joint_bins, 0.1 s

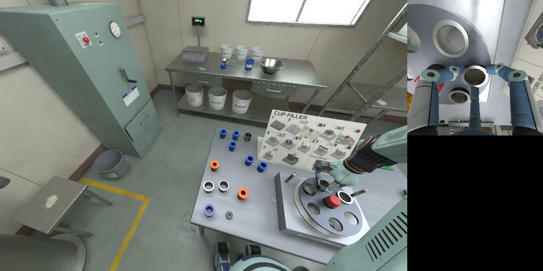R joints 41 20 113 7 40 -7, 319 -291 126, -1 -1 -100, 77 -63 0, 45, tips 0 -31 146, 26 15 146, -28 15 146. Torso joints 260. Base. Camera 52 216 706, 66 5 -75, 7 -100 0

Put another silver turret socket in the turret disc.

128 127 128 128 129 128 89 128 126 128 130 129 128 127 129 128 128 128 128 128
